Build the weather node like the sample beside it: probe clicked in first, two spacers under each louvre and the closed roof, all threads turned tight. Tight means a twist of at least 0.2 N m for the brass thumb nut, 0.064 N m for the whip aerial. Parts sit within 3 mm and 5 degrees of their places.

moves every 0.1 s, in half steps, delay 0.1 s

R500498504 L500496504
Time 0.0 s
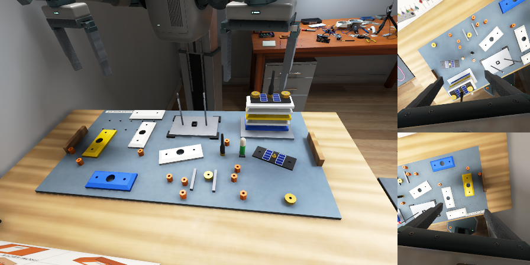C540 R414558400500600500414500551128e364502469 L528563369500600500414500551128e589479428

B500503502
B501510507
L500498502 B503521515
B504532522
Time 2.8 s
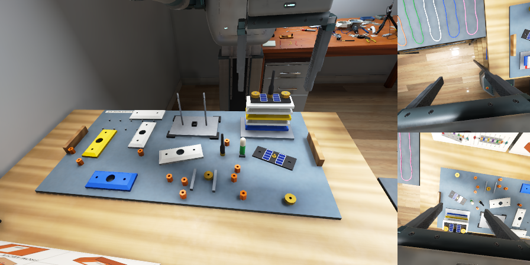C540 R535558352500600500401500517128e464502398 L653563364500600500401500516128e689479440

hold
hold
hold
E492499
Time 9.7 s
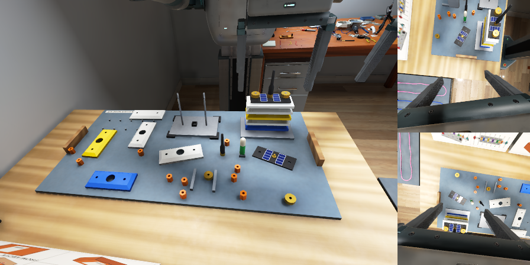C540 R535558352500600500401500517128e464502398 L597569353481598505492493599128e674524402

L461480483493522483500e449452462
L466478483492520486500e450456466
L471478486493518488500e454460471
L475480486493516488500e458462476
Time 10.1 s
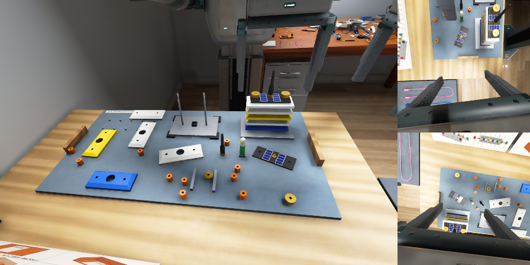C540 R535558352500600500401500517128e464502398 L590566349491600503506497600128e665516396

L480482488496514489500e461466479
L483484490496512489500e467470483
L486484492496510491500e471472486
L490488495
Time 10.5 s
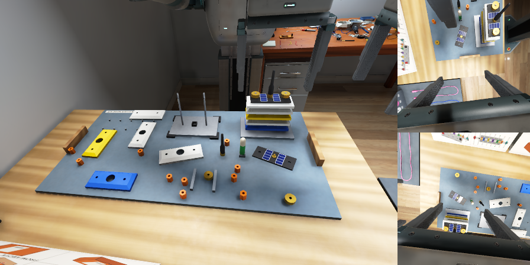C540 R535558352500600500401500517128e465502398 L587564347497600501514499599128e660510393

L493490498498504494500
L496494500
hold
hold
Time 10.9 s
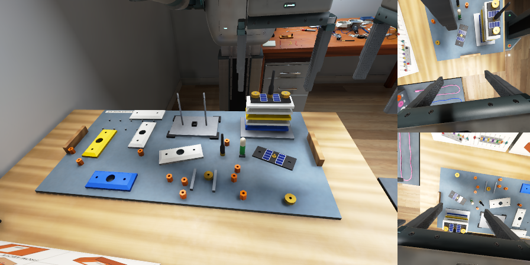C540 R535558352500600500401500517128e465502398 L586562346500600500516500599128e657507392

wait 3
L497496503
L496496506
hold
L496496506
hold
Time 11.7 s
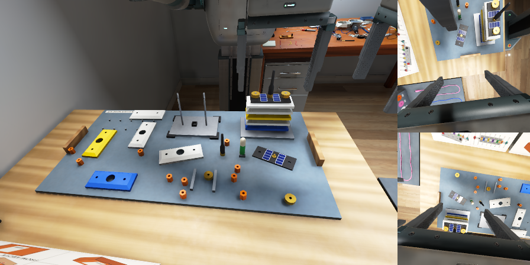C540 R535558352500600500401500517128e465502398 L586562346500600500516500599128e657507392

hold
R494500502 L495498504
R478512500500494500500 L477508507
R457528495500488500460 L453522512498500501460
R430550491500480500460 L424538519498500501460
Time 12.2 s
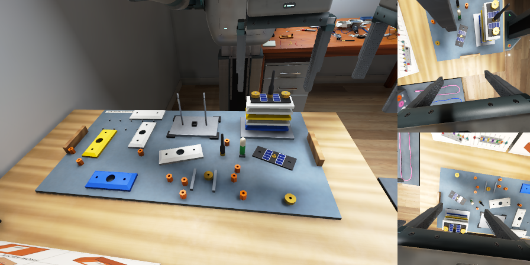C540 R535558352500600500401500517128e464502398 L586562346500600500516500599128e656507391

R408566489499474498460 L400550524498500501460e439516464
R394576488499470498460 L386556528500500500460
R389580486500468500460 L381560530500500500460
R389580486500468500482e426550519 L381560530500500500479
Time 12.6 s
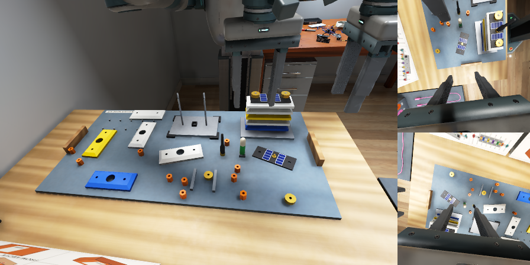C540 R525566350500600500400500506064e453509400 L575568349500600500516500599068e648509387

R392582487498468501500 L381562530
R392580487498468501500 L381562530
R390582487498468501500 L379562531e399530467
R389580486500468500500 L379562530
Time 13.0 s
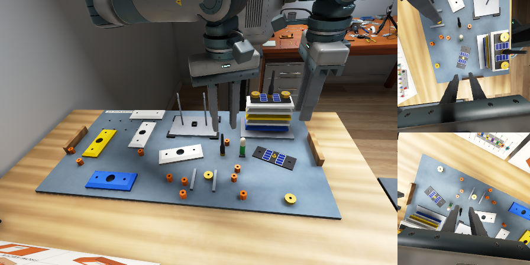C540 R506581347500600500401500486031e441517403 L554579353500600500516500599031e634513380

R388580484500468500500 L381560530
R389580486500468500500 L387558529
R391580485498468501500 L396552526
R396576487499470503500e460536524 L416542522
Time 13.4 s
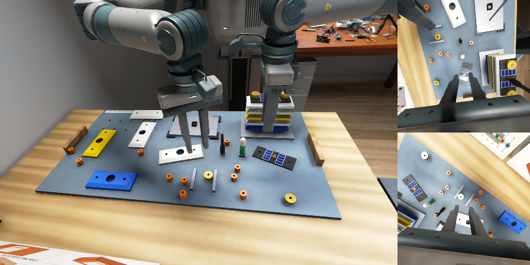C540 R488594345501600500405501469031e430525408 L535589358501600500516500599031e618518376

R407568487499472503500 L439532515
R424556491501478502500 L466518511
R443540492500484500500 L485508506
R468522495500490500500
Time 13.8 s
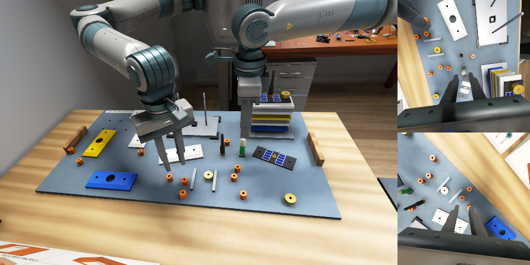C540 R472606342500600500411500454031e424530412 L523596361500600500516500599031e607523375

R487510499
R496502501 L501498502
hold
hold
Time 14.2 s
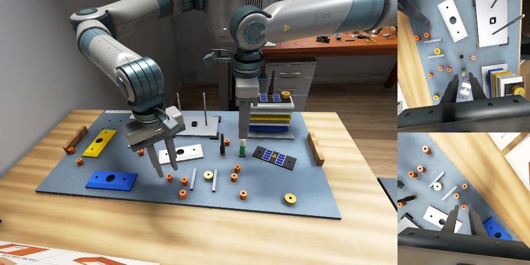C540 R468609342500600500413500450031e422532413 L522596361500600500516500599031e606523375

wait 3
R504496505 L505498502
R504494505
hold
hold
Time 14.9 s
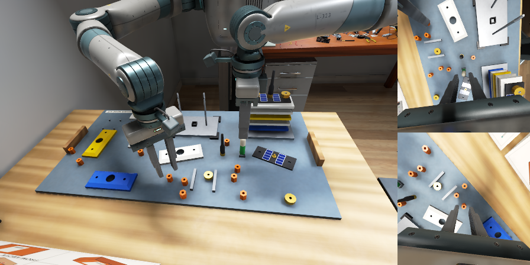C540 R468609342500600500413500451031e422532413 L522596361500600500516500599031e606523375

hold
hold
L503520501e497510499
L503542501e496522500
L501560502e491534499
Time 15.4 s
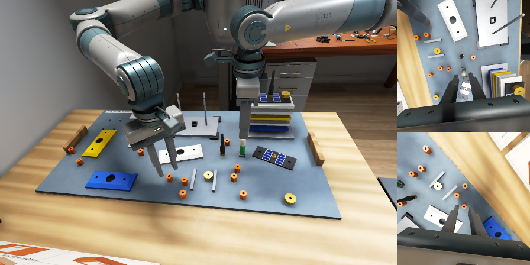C540 R468608342500600500413500451031e422532413 L523596361500600500516500599031e607523375

L501564502e494540500
L501550502e494534500
L501532502e494522500
hold
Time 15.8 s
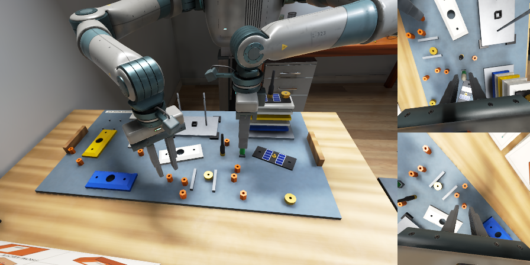C540 R468608342500600500413500451031e422532413 L523606360500600500516500599031e606528375

L501506504
hold
hold
hold
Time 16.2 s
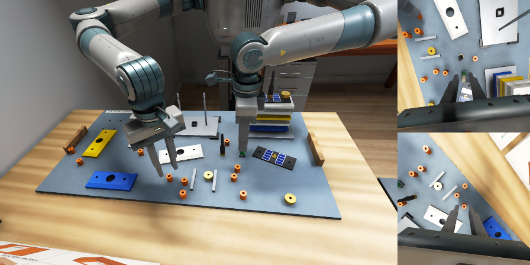C540 R468609342500600500413500451031e422531413 L523608361500600500516500599031e606529375

L503498501500500500476
hold
hold
hold
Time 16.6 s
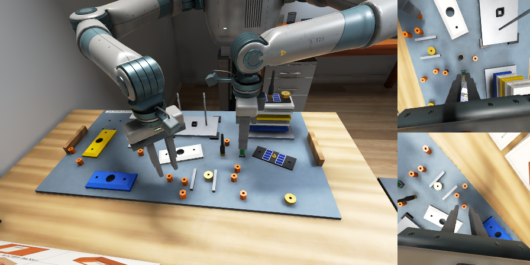C540 R468609342500600500413500451031e422531413 L523608361500600500516500599015e606529375

L501496502
L501486502
L501474502
L499454503
L495436504
L483412511
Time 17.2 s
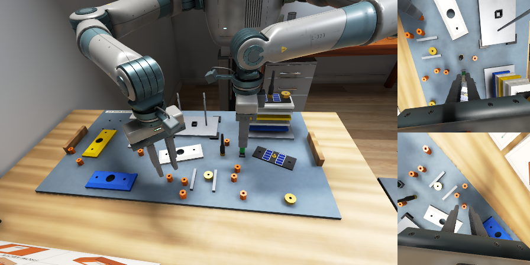C540 R468609342500600500413500451031e422531413 L522605360500600500516500599015e606527375

L468394517
L454386525e456434502
L444392533
L430424545
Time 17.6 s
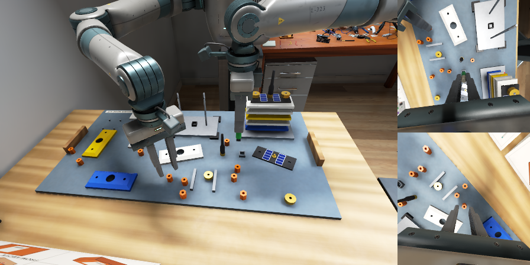C540 R468609342500600500413500451031e422531413 L519593362500600500516500599015e603519375

L416460559
L410494572
L409512581
L417522589501500502500e418512511
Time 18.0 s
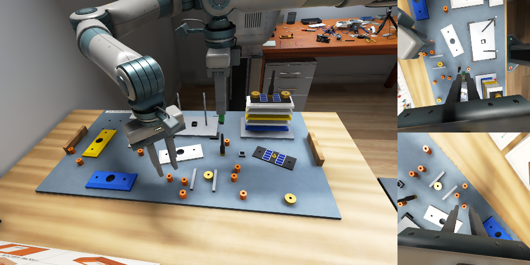C540 R468608342500600500413500451031e422532413 L508581369500600500516500599015e591514376

L423526595e419516513
L434530601e428516513
L441536603e430522514
L454552591e441534513
